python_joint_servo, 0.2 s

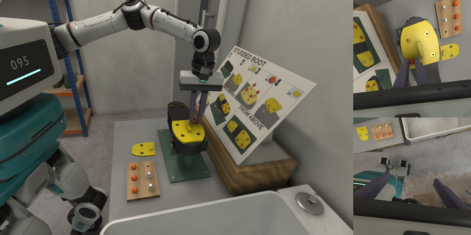R joints -17 129 76 110 -31 114 -114, 236 -229 446, 0 0 -100, 0 -100 0, 128. L joints 113 21 -119 67 118 -81 139, 572 169 179, 0 0 -100, -98 -19 0, 17. Torso joints 326. Base. Camera 549 -387 536, -7 84 -54, 99 12 6
right.servo_j([-0.303, 2.251, 1.319, 1.917, -0.544, 1.984, -1.988])
right.gripper.move(0.128)
left.servo_j([1.971, 0.372, -2.081, 1.165, 2.059, -1.415, 2.419])
left.gripper.move(0.017)
torso.move(0.326)
base.move(0.000, 0.000, 0.000)

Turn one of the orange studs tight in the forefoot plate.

left.servo_j([1.942, 0.385, -2.021, 1.165, 2.009, -1.444, 1.937])
left.gripper.move(0.000)
